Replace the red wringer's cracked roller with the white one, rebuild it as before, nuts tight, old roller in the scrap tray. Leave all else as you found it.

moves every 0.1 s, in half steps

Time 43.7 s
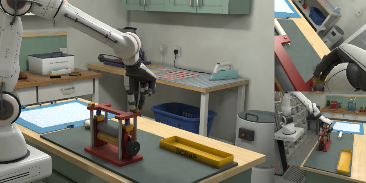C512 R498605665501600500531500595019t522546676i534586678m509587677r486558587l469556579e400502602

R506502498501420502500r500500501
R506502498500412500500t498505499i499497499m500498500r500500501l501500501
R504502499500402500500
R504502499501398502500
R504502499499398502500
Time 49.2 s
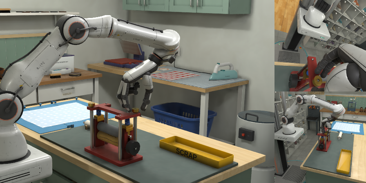C512 R499605665500600499402500482037t521538676i534596678m509596678r486557594l470556585e442527627

hold
Ri500499500m500499500
Rt500506500i500493500m500494500
Rt500511500i500488500m500488500
Rt500511500i500489500m500488500
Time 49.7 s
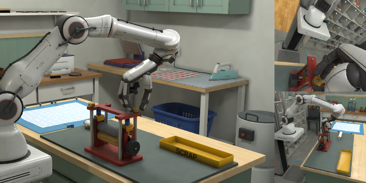C512 R499605665500600500402500482022t521545677i534588679m509589679r486557594l470556585e441526627

Rt500503500i500498500m500501500
Rt501502499i499497499m500497498
Rt501508497i498494498m500494497r500500497l500500497
Rt501513496i498491497m499491497r500500496l501500496
Rt501514496i498490497m499491497r500500496
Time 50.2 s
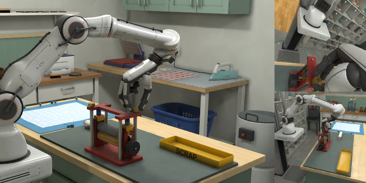C512 R499605665500600500402500482020t521547676i534586678m509588678r486557590l470556582e441526627

R499498498500492500500r500500496l501501496
R498498499500478500500r500500496
R498498499500462500500r500501496l500501497
R498498499499446498500r500501496l500501497
R498500499499426498500
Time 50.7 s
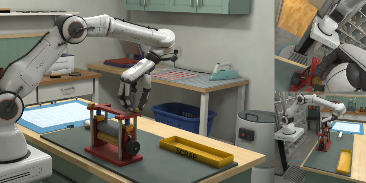C512 R499605665500600501413501450019t521546676i534586678m508588678r486558584l470558576e440526630

R498500499499404498500i499492497r500501496l500501497
R498498499498396499500
R498498499498394499500r499501497l500501497
R498498499498394499500
R498498499498392499500t501515496r499502498
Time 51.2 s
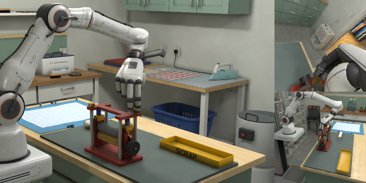C512 R499605665499600501492501400019t521546676i534585678m508587678r486559580l469559573e425517631

R498498499499394496500
R497498497499392496500
R497498497499394498500
R497498497499398498500
R497496497501400496500
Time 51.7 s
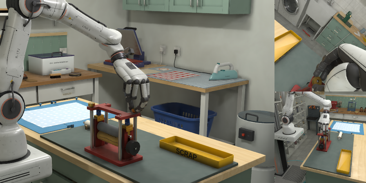C512 R498605665499600500579501439019t521546676i534585678m508587678r486560580l469559572e404504615

R498498494501404496500
R498498494501410498500
R498496494503422497500
R498496494503430497500
R499498496501442498500
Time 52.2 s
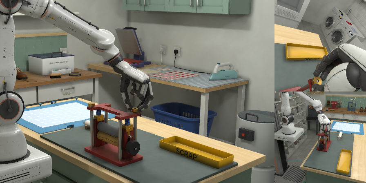C512 R498606665499600499600501510019t522546676i534586678m508587678r485560580l469559572e391501601

R501498496501450498500
R501496496503456497500
R501496496504462499500
R501496496502464499500
R503498495502466499500
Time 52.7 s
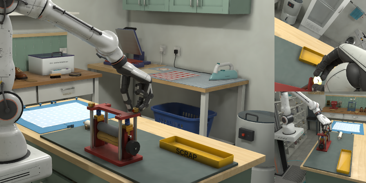C512 R498606665500600499588501547019t522546676i534586678m508587678r485560580l469559572e389501599

R503498495502466499500t499514495r500501500
R501496496502466499500
R503496495502464499500
R503496495502460499500
R503496495502458499500
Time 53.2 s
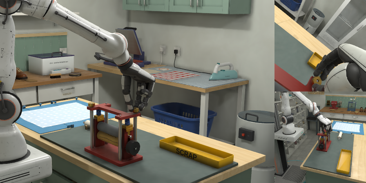C512 R498606665500600499567501575019t522547676i534586678m508587678r486561580l469559572e392501600

R503496495502452499500
R503496495502446499500
R503498495502440499500
R503498497502428499500
R503498497501420502500
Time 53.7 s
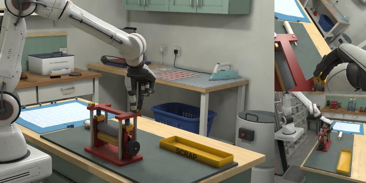C512 R498605665501600500514500599019t521547676i534586678m508587678r486561580l469559572e404502603

R503498497501412502500
R503498497501404502500
R501498498499398502500
R501500498499396502500
R501500498499414502500
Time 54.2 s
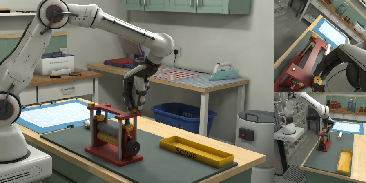C512 R498605665502600501431500572019t521547675i534586678m508588678r486561580l469559572e428512610

R499500498499436502500
R499500498499466502500
R499500498497488503500
hold
hold
